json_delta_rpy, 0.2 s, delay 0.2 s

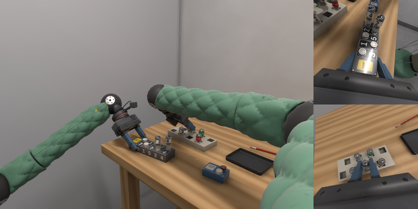R 897 258 74, 68 -19 -71, -26 -97 0, 20. L 730 377 20, 7 -75 -66, -100 -9 0, 60. Camera 199 -199 417, 71 65 -29, 67 -74 -1

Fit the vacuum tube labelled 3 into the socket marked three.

{"right": {"position": {"x": -25.9, "y": 18.7, "z": 2.0}, "rotation": {"roll": 0.0, "pitch": 0.0, "yaw": 11.7}, "grip": 0.00}, "left": {"grip": 0.45}}
